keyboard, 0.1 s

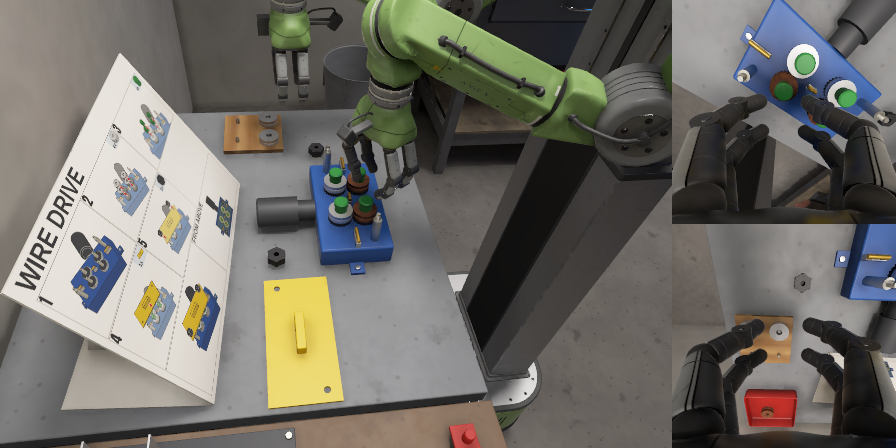R -57 495 793, 0 100 0, 19 0 -98, 38, tips 18 -27 147, 18 27 147, -18 27 146, -18 -27 147. L 94 516 572, 0 100 0, -67 0 74, 33, tips 18 24 146, 18 -25 147, -18 -24 147, -18 24 147. Base. Camera 635, 4 74 67, 100 -6 0

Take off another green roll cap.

L> x1
